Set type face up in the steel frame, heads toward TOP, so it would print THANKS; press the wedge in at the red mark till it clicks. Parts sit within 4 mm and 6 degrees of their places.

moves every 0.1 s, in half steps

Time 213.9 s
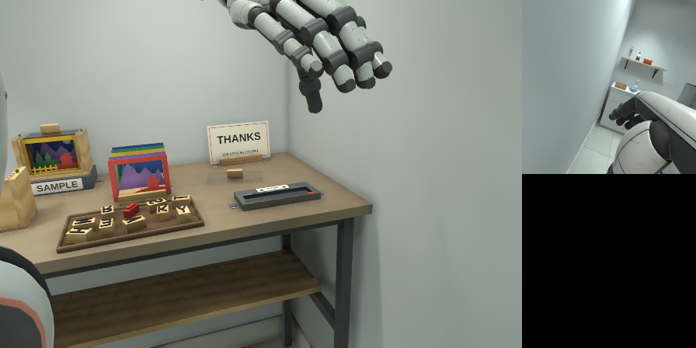C518 R526512368543588480526467409136t521485675i530648677m506649678r482650673l460647646e463450310

R499498498
Ri499500500m500498500
Ri497500500m500473498r500485502l500497502
Ri494500500m501437479r501441491l502469509
Ri493500499m502422446r502416458l509424494
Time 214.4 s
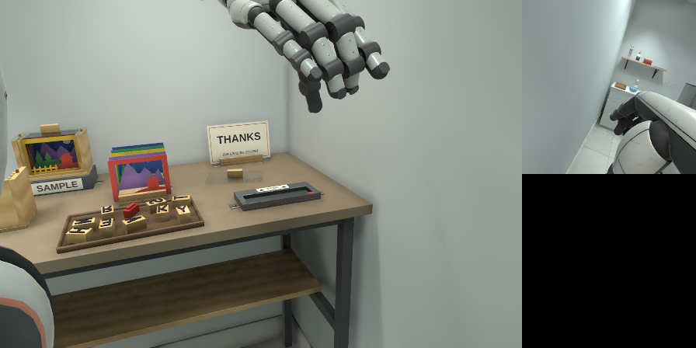C518 R526512368543588480526467409119t521485675i525648677m506602667r483610671l461628653e463450310

Rm503443438r503428424l511413455
Rm502475455r501466432l506444432
Rm501495482r501493463l502483450
Rm500498491r501500491l499502478
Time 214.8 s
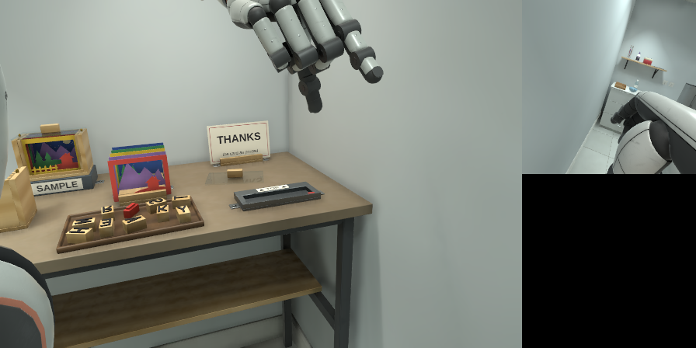C518 R526512368543588480526467409097t521484675i522643678m509562611r485557595l469555590e463450310

Ri499501500m500500494r501500498l501501494
R496502501502496499500t500506501i499496500l501501495
R489506505502492499500t500511501i500490500
R474514511503484497500t500513501i500488500
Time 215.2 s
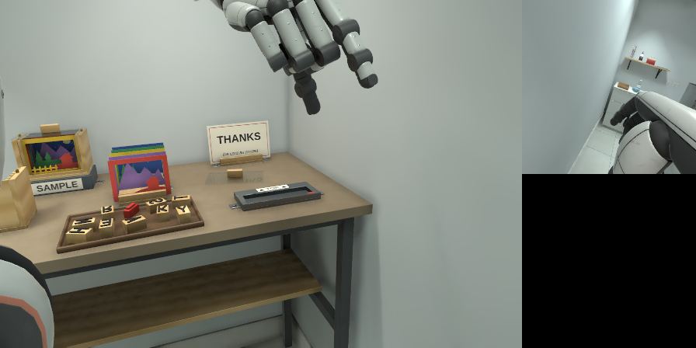C518 R525513369545588483529467410085t522493676i521636678m509562606r486557594l470556585e462450309

R462522519505476496500t500513500i500489500
R451528526509468493500t500512500i500488500
R442534531511462495500t500513500i500488500
R437536534512458497500t500513500i500489500
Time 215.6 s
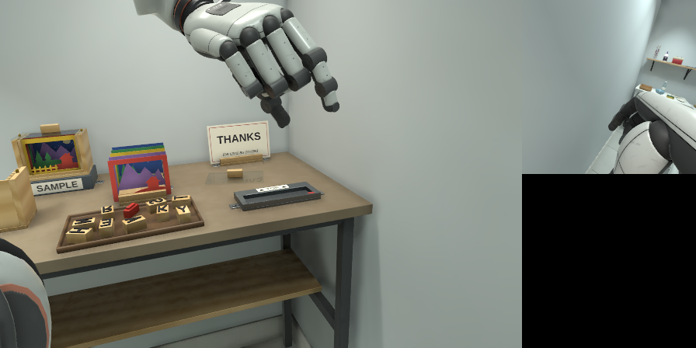C518 R514520377551586500550471418062t522508677i521621678m509562606r486557594l470556585e457448303

R437536534512458499500t500512500i500488500
R437538536511458501500t500511500i500488500
R439536535511458501500t500510500i500488500
R440538537509456504500t500510500i500488500
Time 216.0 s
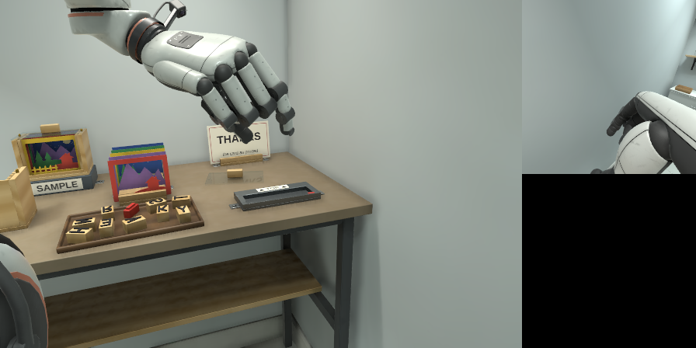C518 R500529386548585522573475436041t522522677i522606678m509562606r486557594l470556585e454446296

R442538537510456506500t500509500i500495500
R444536536508458506500t500510500i500495500
R442536539506458507500t500503500i500493499m500500499r500500499
R444536538505458509500t501516497i502478495m500500496r500501496l501500497
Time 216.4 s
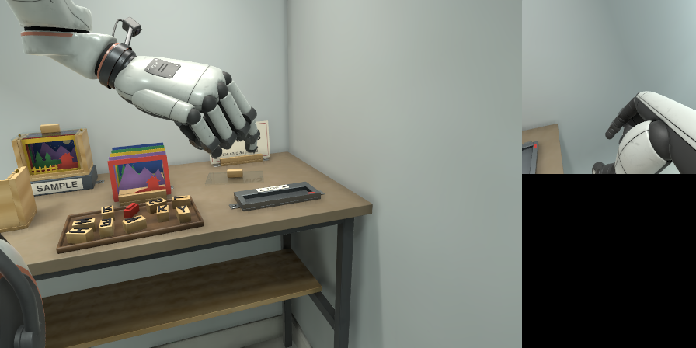C518 R486537396536585539590481460028t522531677i522598678m509562605r486557594l470556584e453445290

R445536540503458510500t500502500i500499500m500501500r500501500l501500500
R445536540503458510500t501512498i501492498m500500499r500500499l500500499
R443536543502458508500t499495501i498512502m500500502r500500502l500500502
R445534542500460508500t499496501
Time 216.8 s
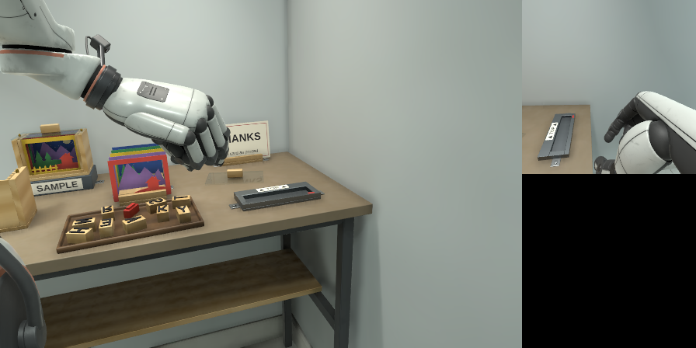C518 R472546405518586548598486489018t522538676i522594677m509562604r486557593l470556584e453445288

R444532545498458509500
R444528545496458509500m500500501
R442526545494460508500
R441522549492460508500
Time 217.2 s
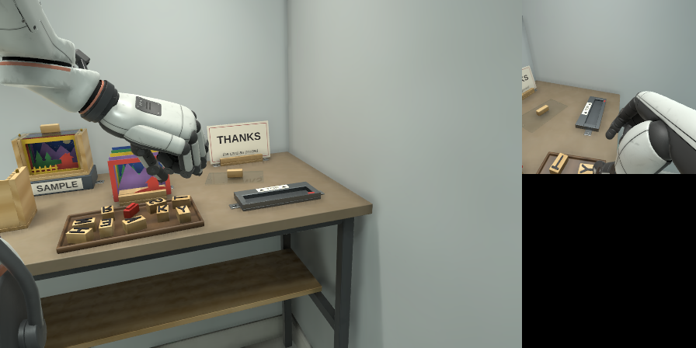C518 R458553415498588547598492519026t521533677i521600678m509562606r486557594l470556585e452445290

R440520552491458507500
R440516552491458505500
R440516552489460505500
R445512548490462503500
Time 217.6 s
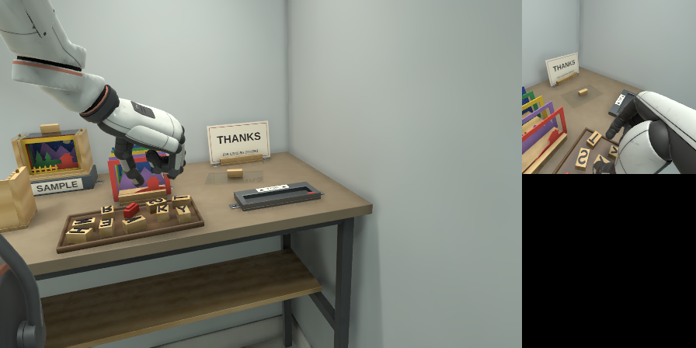C518 R444557426483591537588498547026t521533677i521600678m509562606r486557594l470556585e451446297

R455512541492468502500
R469512529494478502500
R483516515498488501500
R493514506500494500500
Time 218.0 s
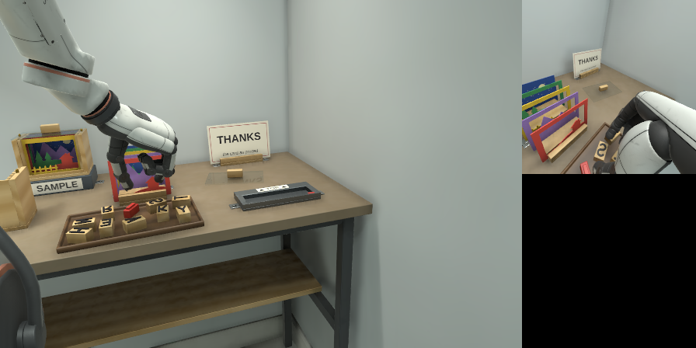C518 R437561431478593530581500559026t521533677i521600678m509562606r486557594l470556585e449448303

hold
hold
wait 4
R503498497
hold
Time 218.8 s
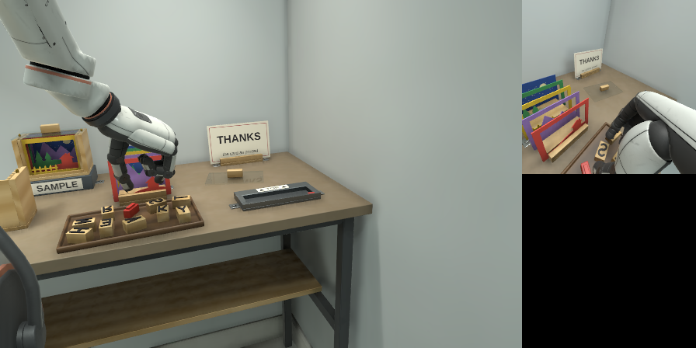C518 R437561431478593530580500559026t521533677i521600678m509562606r486557594l470556585e449448304

hold
R502500499
R506510507
R510524514
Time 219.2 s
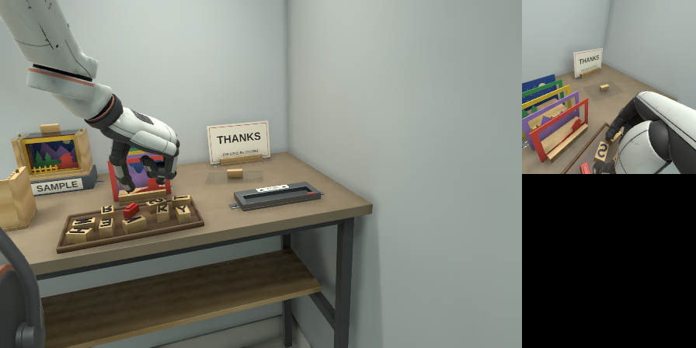C518 R438563432478593530580500559026t521533677i521600678m509562606r486557594l470556585e449448305

R514534519
R515536519
R510530512
R505522503
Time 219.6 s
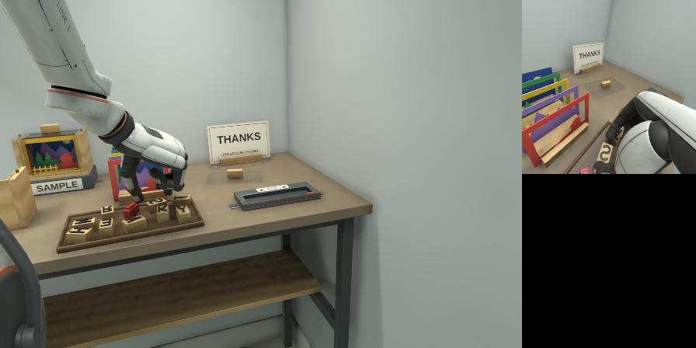C518 R440571435477593530580500560026t521533677i521600678m509562606r486557594l470556585e448451312

R501516498
R501518496t500504500i500499500
R501514498t500506500i500496500
R501510498t500506500
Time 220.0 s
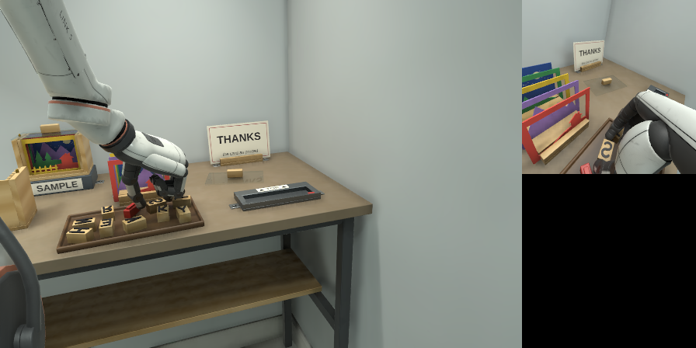C518 R440574435478593530580500560021t521537677i522597678m509562606r486557594l470556585e448452314

R502504499t500505500i499497501
Rt500502499i500499500
R504500499t501507498i501494499m500500497r500500497l501500498
R504500501t501513497i502489497m500499495r500500496l501500496
Rt501510498i501492498r500500496
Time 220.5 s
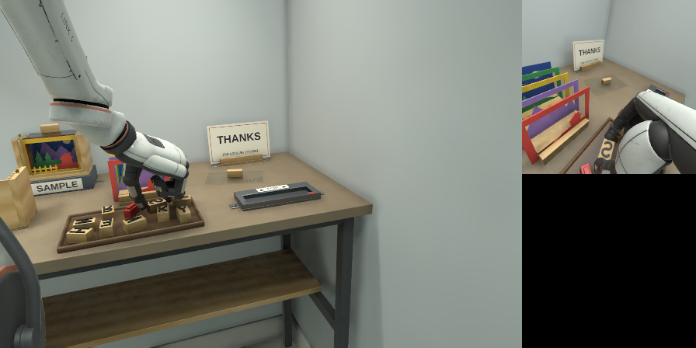C518 R440575435478593530580500559019t521539676i522596678m509562604r486557592l470556584e448452314

Rt500506499i500497499m500500495r500500496l501501496
R501500498m500500495r500500496l501501496
Rt500505499i500496499r500501496
Rm500500496r500501496l500501497
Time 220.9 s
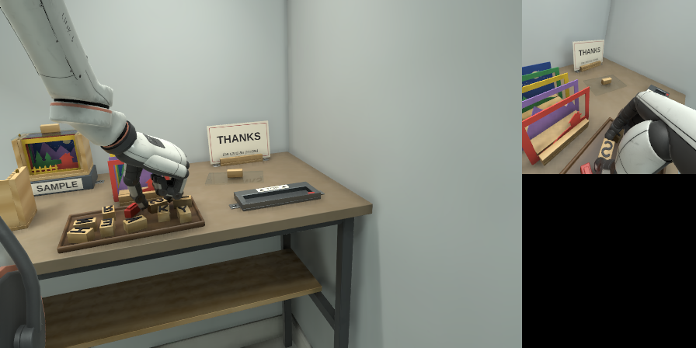C518 R440575435478593530580500559018t521539676i522596678m509561597r486557587l470557578e448452314

R501496498t500507498i500493498m500500496r500501496l500501497
R501484498t501509498i501492498m500500496r500501496l500501497
R502468499498500499500t501507499i501493499m500501496r499501496l500501497
R509458504490494494500t501505499i501496499
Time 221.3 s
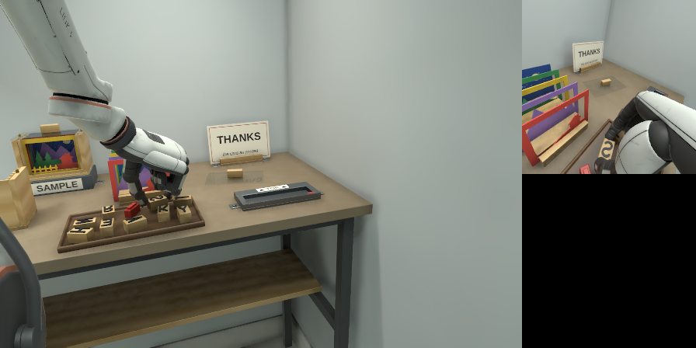C518 R440571435478593530581500559018t521539676i522596677m509561592r486558582l470558574e448451313

R516460506482488488500m500502498r499502498
R523470508474482482500t500506499i500494499
R525480510469476477500t500505499i500495499r500502499
R528482511466472474500
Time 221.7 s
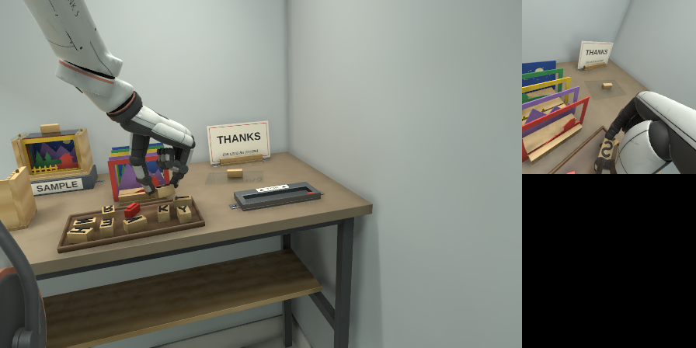C518 R445566436486598514574501567019t521539676i522596678m509563590r486560580l469559573e449452314

R532482510467472470500
R538482510470466467500t501507499i501493499l500500499
R544486509473462470500t501509498i501491498m500501499
R557488509479456475500t501510498i501490498
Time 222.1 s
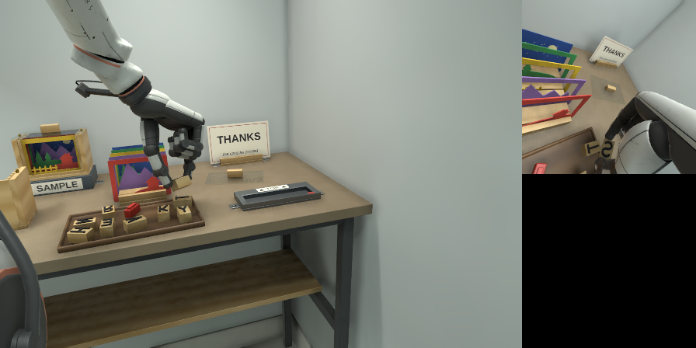C518 R455562438512599488554504584019t521539676i522596678m509564590r486560580l469559573e449455321

R567490509485452481500t501512497i502489497
R570494506492452494500t501513497i502487497
R571498503498454507500
R565500503500460515500
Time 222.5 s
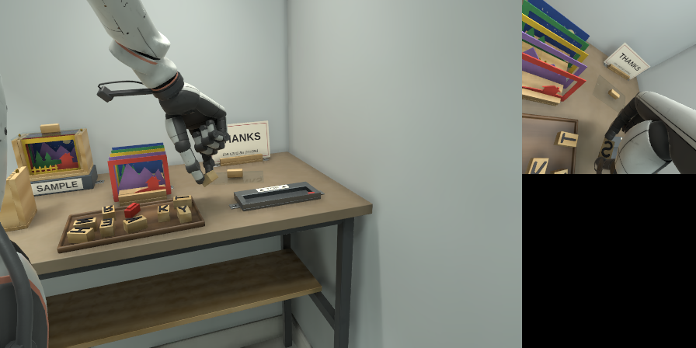C518 R470561440523596486522509597019t521540676i522596677m509564589r486561580l469559572e455454320

R554498502501470520500
R544498502502478522500
R544498502501480525500
R540502503500480529500
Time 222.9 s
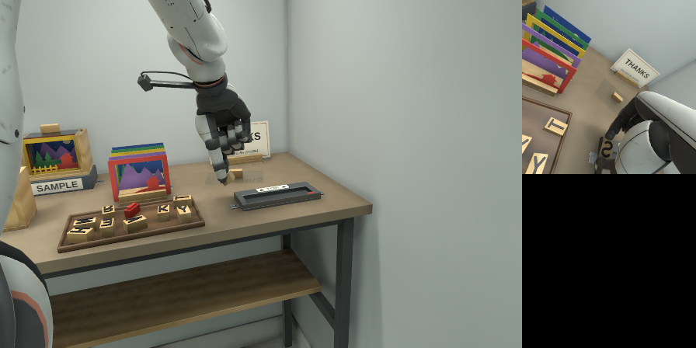C518 R480562441511599488501512599019t521540676i522596677m509564589r486561580l469559572e462455321

R540502503499482534500
R540502503497484536500
R543502507495484541500
R541504507493482543500
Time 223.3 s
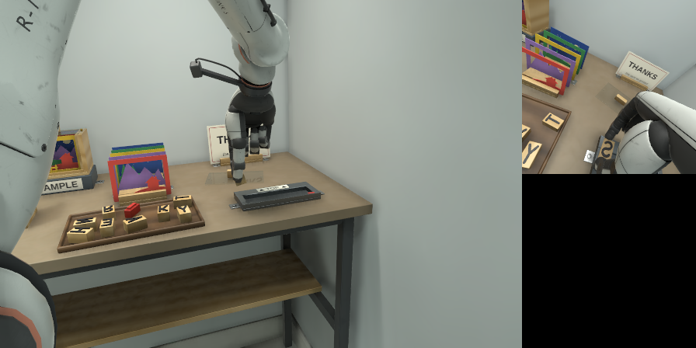C518 R487562442488598485484513598019t521540676i522596677m509564589r486561580l469559572e473461328

R536506504494484539500
R527508501493490529500
R516512500494494516500
R508516500496498509500
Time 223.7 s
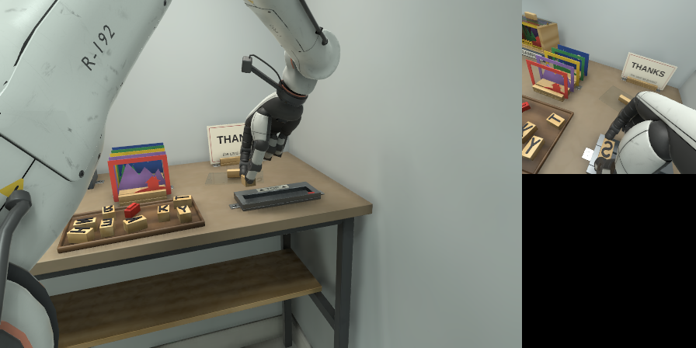C518 R493564443469593478472513595019t521540676i522596677m509564589r486561580l469559572e484472337

R502510499499500504500
R499502498t501510498i501491498r500501499
Rt500505499i500495499l500501500
Rt500504499i500496499
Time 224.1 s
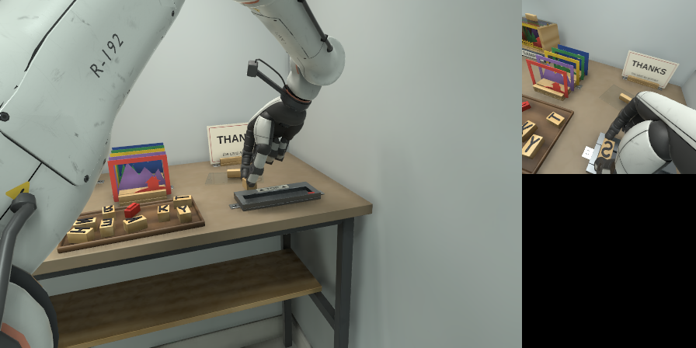C518 R493566443468592478472513595019t521540676i522596677m509564589r486561579l469559572e485473338

Rr499500500l501500501
Rm500499501
R498498499t500506499i501495500r500500501
R497498497
hold
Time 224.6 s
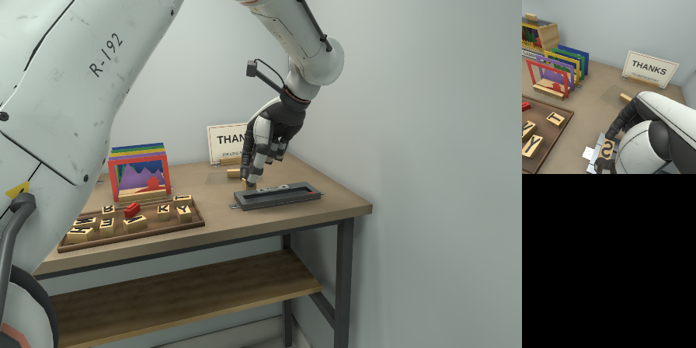C518 R493566443468592478472513595019t521539676i522597678m509563590r486561580l469559573e484473338

Rt501506499i501493499
hold
hold
R504504499
R508512498501500498500
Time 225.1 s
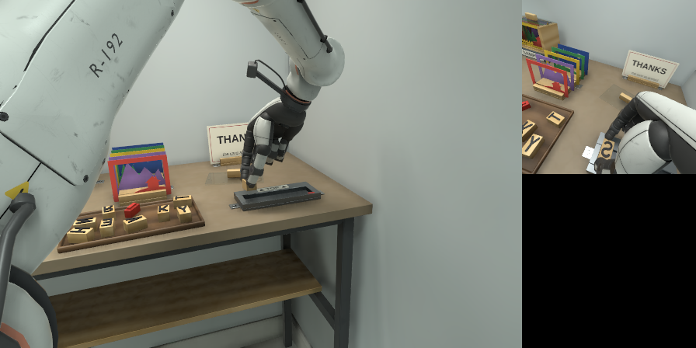C518 R493567443468592478472513595019t521539677i522596678m509563590r486561580l469559573e485473338

R507516496
R503516497502500499500
R499516498
R498516499
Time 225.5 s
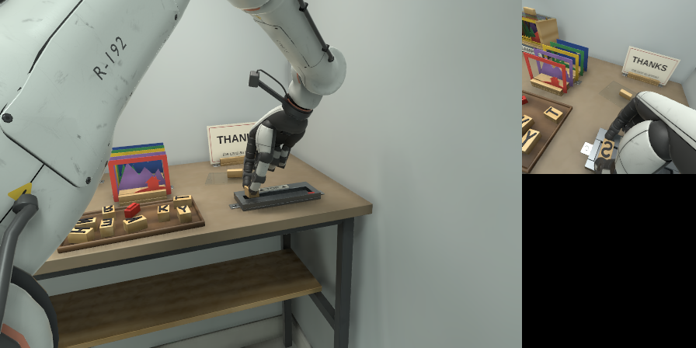C518 R494571442468592478472512595019t521539677i522596678m509563590r486561580l469559573e485474339

R498510501
R497506505
R497504503506500500500
R497504497513500503500
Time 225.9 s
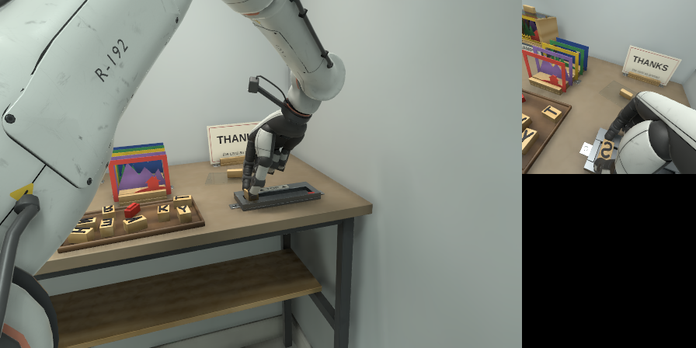C518 R494573443468593481471510595020t521538677i522595678m509563590r486561580l469559573e485475339

R497502490518500505500t500509498i501494498
R496502487519500507500t500508499i500496499
R497502490512502505500t500503499i500498499
Rt500499500i500500501
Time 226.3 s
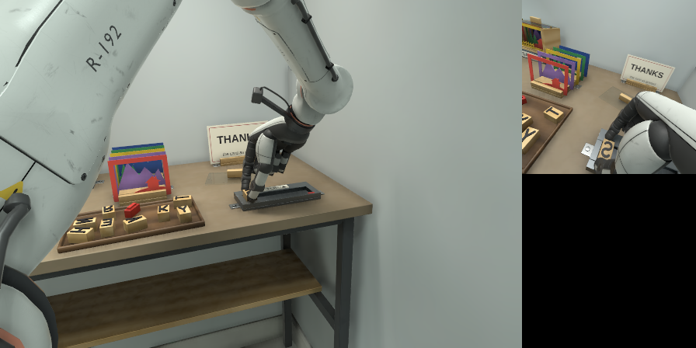C518 R493573442465593491472499596020t521538677i522596678m509563590r486561580l469559573e486471336

R498500499502500499500t500498500i501500500
R499498498t500497500i500501500
R499498496t500497500i500502499
Rt500495500i500504500
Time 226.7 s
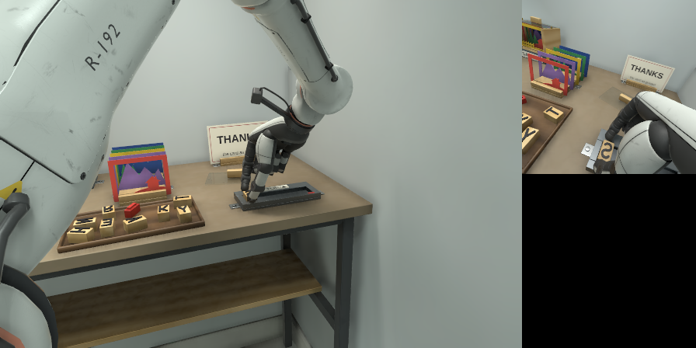C518 R493573442465593491472498596024t521535677i522598678m509563590r486561580l469559573e486471335

Rt500495500i500503500
Rm500499504r500499502l500499502
Rt500499500m500499508r500497508l501496504
Rt500501500m500500508r500499506l501497508
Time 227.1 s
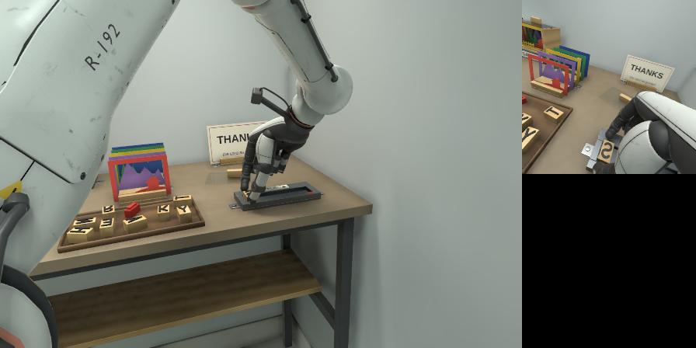C518 R493573442465593491472498596028t521531677i522600678m509562596r486559585l469556576e486471335

Rt500499500i499502500m500500509r500499503l501499505
R499488498m500500507r500497505l501500503
R498474499t500499500m500499505r500497505l501500502
R481462491m500500503l501499504
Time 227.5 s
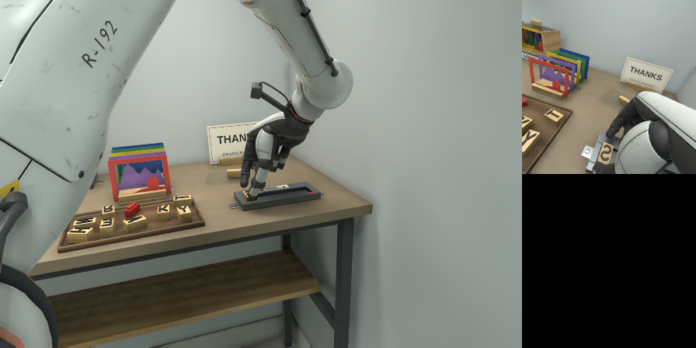C518 R493570442465593491472498596030t521531677i521602678m509562604r486556591l470556581e485470334

R455458481498500501500r500500503l500500503
R430462472498502501500r500501502l500500503
R414470468
R409482465498502501500
